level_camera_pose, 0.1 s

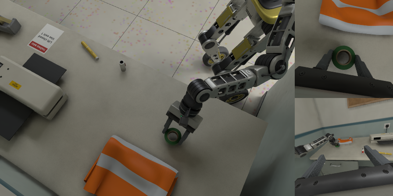R 125 634 834, -31 7 -95, -95 -8 31, 110. L 58 858 237, -37 80 -47, -78 0 62, 60. Camera 896, -4 91 41, 100 4 0
R531659459469507405405492531110 L514714309463580453422500562060

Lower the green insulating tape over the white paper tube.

L513705312461580454423500564050
